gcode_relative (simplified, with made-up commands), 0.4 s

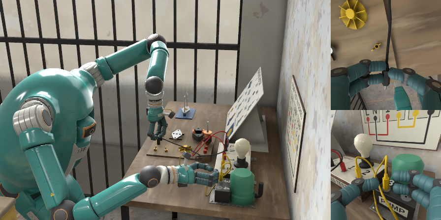R 680 -138 91, 85 52 -12, 53 -85 4, 20, tips 0 -19 129, 12 18 130, -12 18 130. L 416 107 77, 3 3 -100, -26 -96 -4, 4, tips 0 12 130, 12 -8 131, -12 -10 131. Base. Camera 777 -1304 778, -21 91 -37, 98 22 -1

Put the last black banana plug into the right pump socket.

T1 G91 G1 X-18.1 Y-13.8 Z68.1 A-0.8 B0.3 C1.1 S70.2
T1 M100 (thumb) 0.0 -22.8 15.0
T1 M100 (index) 0.0 24.4 16.2
T1 M100 (middle) 0.0 24.5 16.1
T2 G91 G1 X0.0 Y0.0 Z0.0 A0.0 B0.0 C0.0 S0.0
